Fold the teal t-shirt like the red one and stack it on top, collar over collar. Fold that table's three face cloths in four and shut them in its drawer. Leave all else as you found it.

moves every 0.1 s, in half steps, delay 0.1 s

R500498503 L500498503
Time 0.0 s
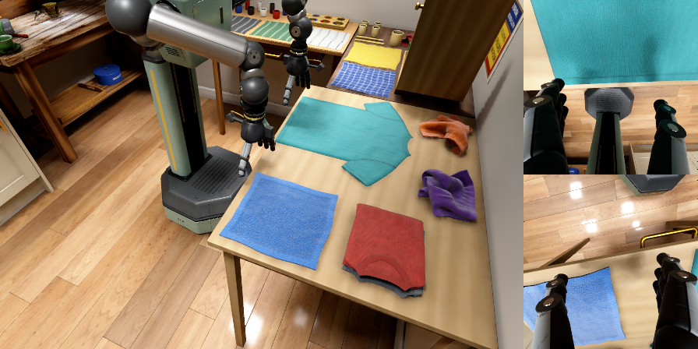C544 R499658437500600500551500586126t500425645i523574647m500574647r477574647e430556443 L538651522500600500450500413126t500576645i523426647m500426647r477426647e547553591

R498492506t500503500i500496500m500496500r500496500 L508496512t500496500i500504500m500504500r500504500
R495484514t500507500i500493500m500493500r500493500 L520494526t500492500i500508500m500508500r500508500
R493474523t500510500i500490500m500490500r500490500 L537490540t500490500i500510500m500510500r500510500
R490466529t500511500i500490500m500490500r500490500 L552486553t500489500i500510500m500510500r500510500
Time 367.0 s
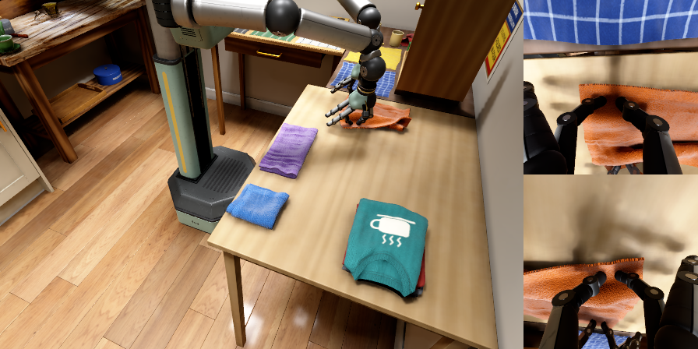C544 R591668497501598517400501505011t500484645i523600631m500513646r477601631e516573487 L605668541500600500587500450012t500516645i523397629m500486646r477397629e564567598

R456500510501512502500 L469500518501496502500m500500501
R456502510501512502500t500501500 L469500518501496502500
R458502509500512500500 L470498515500496500500
R456500510500512500500m500503501 L468498516t500499500
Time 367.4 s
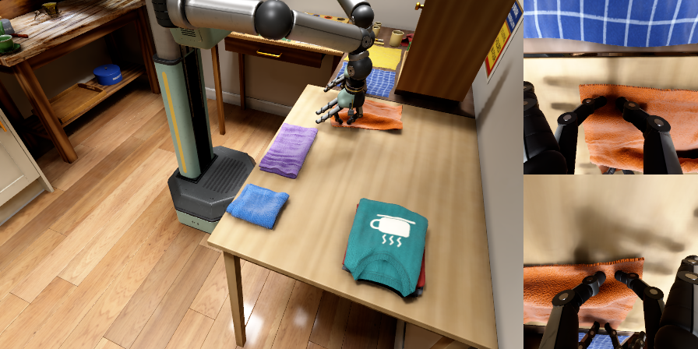C544 R582668499503598517401501514012t500483645i523600631m500513647r477601631e510571474 L598668544500600500588500453011t500516644i523397629m500487647r477397629e566566605

R457502512501510502500 L468500516500496500500
R457502512501512502500t500501499 L468500516m500498500
R457502512501512502500 L466500517500496500500
R457502512501510502500 L467500519t500499501
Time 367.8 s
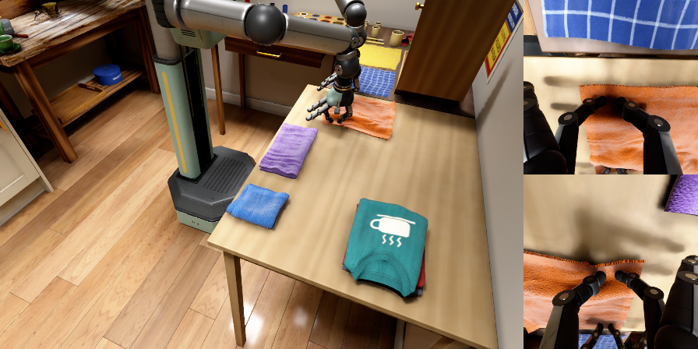C544 R573668502505598517403501523012t500484645i523600631m500514647r477601631e504571465 L591668547500600500589500455011t500516644i523397629m500487647r477397629e567565611

R458502514499510503500 L467500519501496502500
R460502513498508501500 L466500517m500498501
R460502513500506500500 L466500517500498500500
R460502513501504502500 L466500517
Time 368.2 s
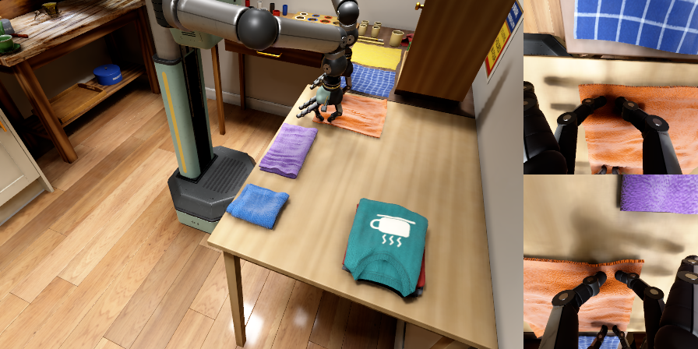C544 R565668504506599516405501530011t500485645i523600631m500514647r477601631e499571460 L584668551500600500590500457011t500515645i523397629m500486646r477397629e568565616

R458502514501504502500 L464500518
R458502514m500503500 L465500520t500501500
R461502515500504500500 L464500518500498500500
R461502515 L464500518
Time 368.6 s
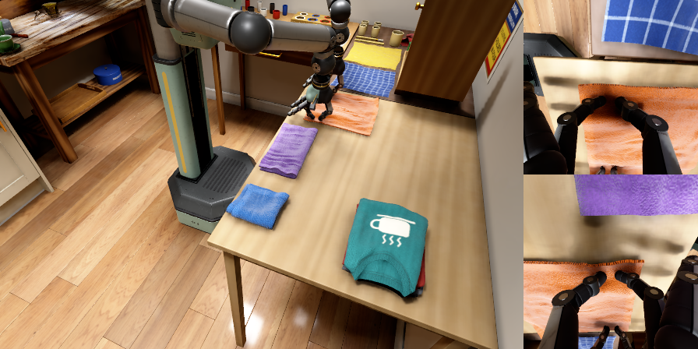C544 R557668507506599516406500533011t500485645i523600631m500514647r477601631e495572455 L577668555500600500591500458012t500515645i523397629m500486647r477397629e568565621

R459502516501502502500m500503501 L464500518
R459502516501504502500i500502498m500502500 L463500516
R459502516t500503499i500501499m500495499r500501499 L461500517501498502500t500500499
R461502515500502500500t500506498i500497502m500491497r500497503 L462500519
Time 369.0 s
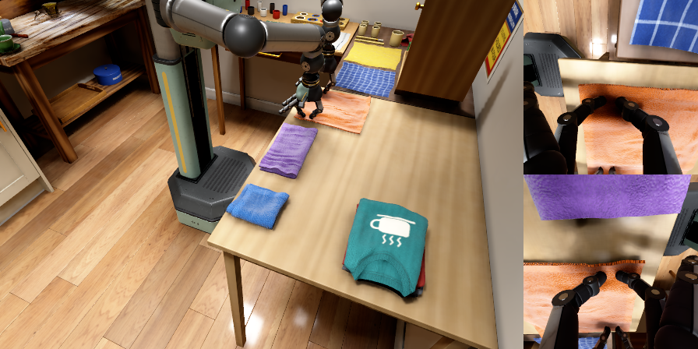C544 R548668510507599516407500536012t500485645i523600631m500515646r477601631e492573452 L569668558501600500591499459012t500516645i523397629m500486647r477397629e568565624

R461502515500504500500i500494504m500491497r500493505 L462500519m500499500
R461502515i500494505r500492506 L462500519
R461500515501504502500t500502500m500499500r500494505 L464500518500498500500
R467500514t500501500i500501499m500501501r500494504 L467500514
